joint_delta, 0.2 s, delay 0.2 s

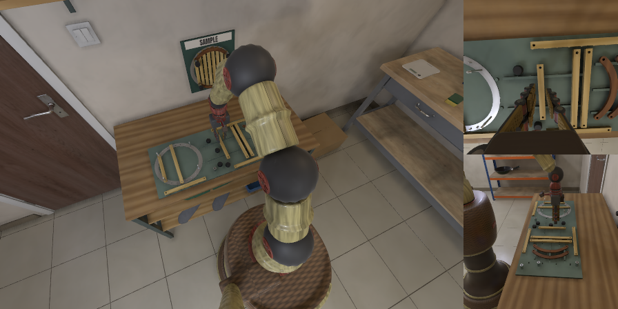R joints 4 28 30 87 0 35 -2, 625 -37 85, 1 0 -100, -3 -100 0, 23. Torso joints 243. Camera 40 163 938, 46 -21 -86, -41 -91 0

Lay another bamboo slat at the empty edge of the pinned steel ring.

R501512508497500484501500
